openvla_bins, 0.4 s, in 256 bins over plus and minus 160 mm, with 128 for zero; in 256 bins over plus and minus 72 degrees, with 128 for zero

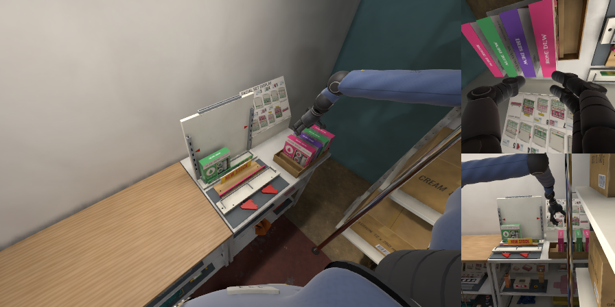R 425 -146 1006, 3 32 95, -90 42 -11, 49, tips 0 -36 176, 15 35 178, -15 35 178. Base. Camera 1749, -1 -69 -72

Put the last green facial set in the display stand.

191 113 160 102 112 119 81 128 128 128 128 128 128 128 128 128 128 128 128
